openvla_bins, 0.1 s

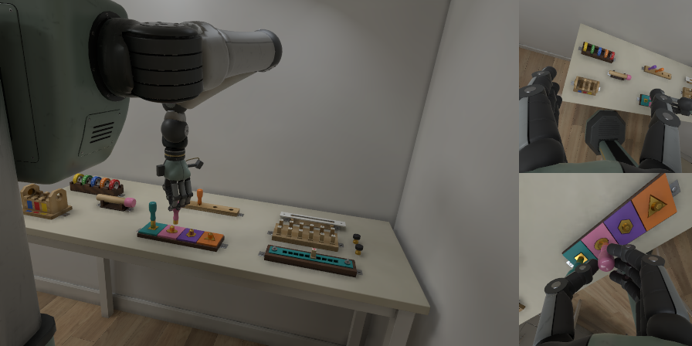R -265 94 936, -9 95 31, 73 28 -63, 18, tips 0 -18 145, 23 11 146, 0 18 147, -23 12 146. L -735 -262 874, 17 56 81, 98 -13 -11, 126, tips 0 76 145, 23 -74 147, 0 -74 147, -23 -74 147. Base. Camera 520, 9 -95 -30

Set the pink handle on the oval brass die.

126 129 129 128 128 128 7 128 128 128 128 128 128 128 128 128 128 128 128 128 128 128 128 128 128 255 128 128 128 128 128 128 128 128 128 128 128 128 128 128 128
